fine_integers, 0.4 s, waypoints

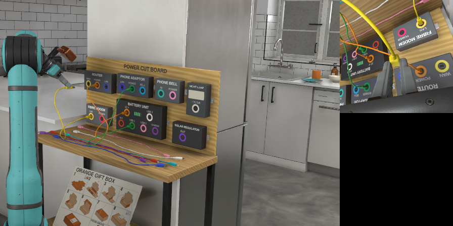R 532 526 247, 70 -14 -70, 20 98 -1, 13. Camera -525 -1259 545, 68 70 -20, 72 -69 4
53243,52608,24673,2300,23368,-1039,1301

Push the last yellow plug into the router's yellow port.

62952,59830,24199,-1718,23479,753,19
